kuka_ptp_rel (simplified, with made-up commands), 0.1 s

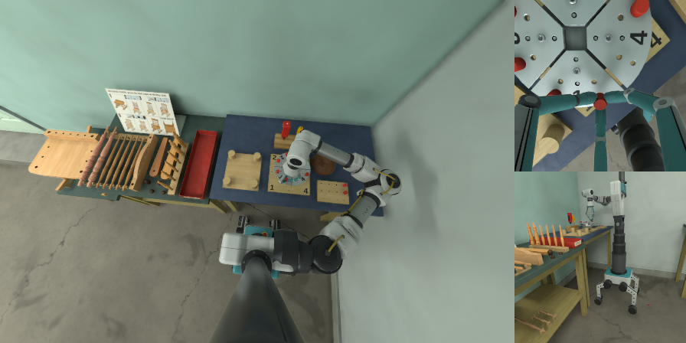R joints 82 47 -74 123 -91 101 59, 373 -123 975, -1 0 -100, -97 -26 1, 11, tips 0 -11 198, 9 6 199, -11 7 198. Torso joints 351. Base. Camera 65 -2 1850, 36 4 -93, 11 -99 0

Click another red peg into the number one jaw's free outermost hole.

PTP_REL {A1 -0.18, A2 0.02, A3 -0.11, A4 0.04, A5 -0.23, A6 -0.14, A7 -0.02}
GRIP(42.2)
SET_thumb({thumb_x 0.0, thumb_y -2.1, thumb_z 1.0})
SET_index({index_x 2.0, index_y 1.0, index_z 2.0})
SET_middle({middle_x -2.0, middle_y 1.0, middle_z 2.0})
